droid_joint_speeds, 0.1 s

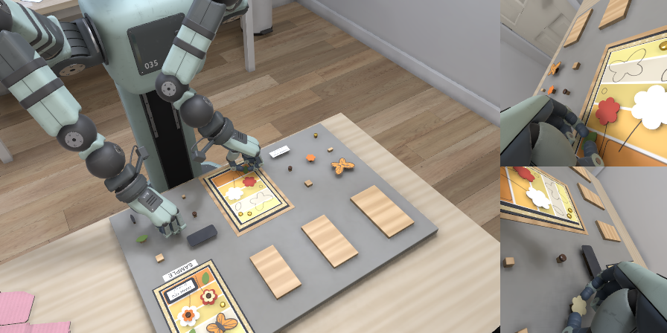R joints 139 21 8 120 -4 10 -43, 488 -175 822, 0 0 -100, 87 50 0, 11, tips 14 21 90, 15 52 92, 5 36 62, -8 34 55. L joints 127 -19 49 103 70 -19 76, 433 49 819, 0 -1 -100, -50 -86 0, 3, tips 15 -26 90, 16 -47 91, 5 -36 58, -8 -35 51. Torso joints 629. Base. Camera 1006 -243 1516, -61 32 -73, 51 86 -5

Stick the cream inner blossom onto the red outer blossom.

[0.00, 0.00, 0.00, -0.01, 0.00, -0.01, 0.00, 0.90, 0.000, 0.000, 0.000, 0.000, 0.000, 0.000, 0.000, 0.000, -0.022, 0.000, 0.000, -0.015, 0.00, -0.01, 0.00, -0.02, 0.00, -0.01, 0.00, 0.98, 0.000, 0.010, 0.004, -0.002, -0.023, 0.006, 0.000, 0.000, 0.000, 0.000, 0.000, 0.000, -0.001, 0.000, 0.000, 0.00]
